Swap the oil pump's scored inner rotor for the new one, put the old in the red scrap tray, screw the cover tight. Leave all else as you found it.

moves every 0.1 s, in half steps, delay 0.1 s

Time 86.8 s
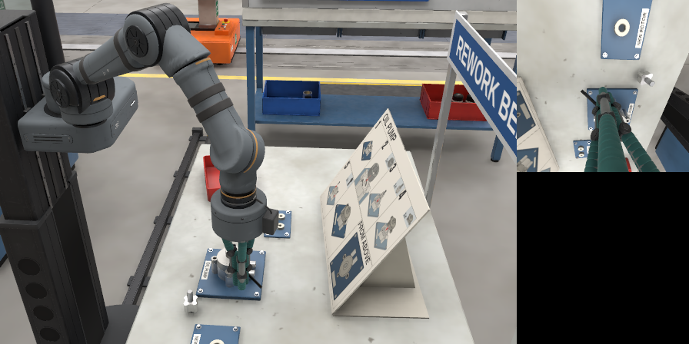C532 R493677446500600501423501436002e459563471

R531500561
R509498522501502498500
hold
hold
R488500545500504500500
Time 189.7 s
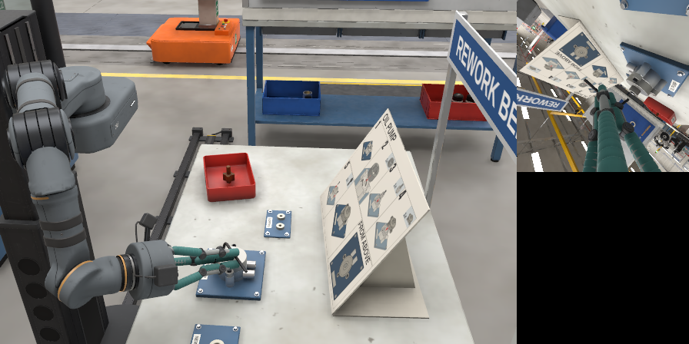C532 R486665449581530550471595490011e414594437

R482488542467468528500
R482492547467468527500
R481496551467466522500
R478500551468462520500
R477502553467460518500
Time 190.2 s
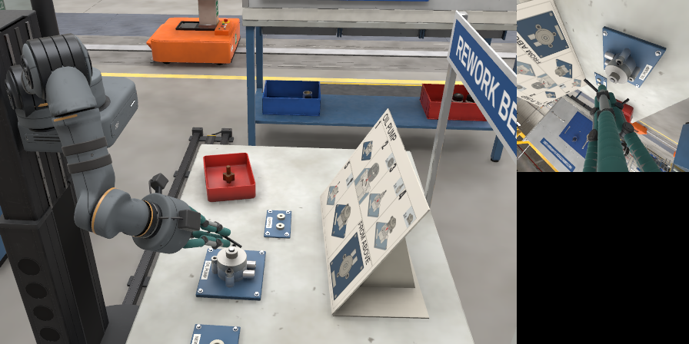C532 R480663462554565554458576451011e422568448

R479502554468460516500
R478502556470458512500
R478502556472456509500
R477502558471456506500
R477502558471456504500e516466565
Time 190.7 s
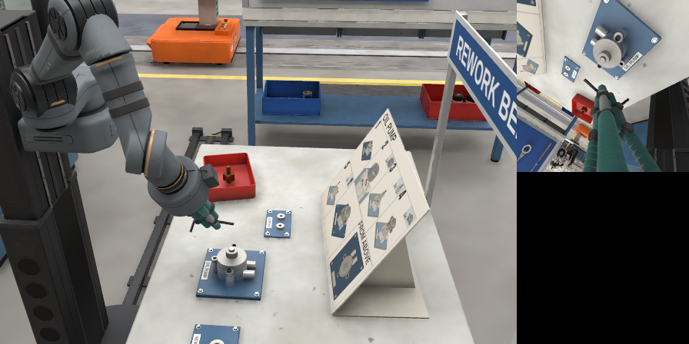C532 R474663477526585546477552418011e430554464

R477502558473454501500e512470563
R477504558476454500500e513472561
R479506559476454500500e509476564
R479508559477454498500e508478563
R477510558478454496500
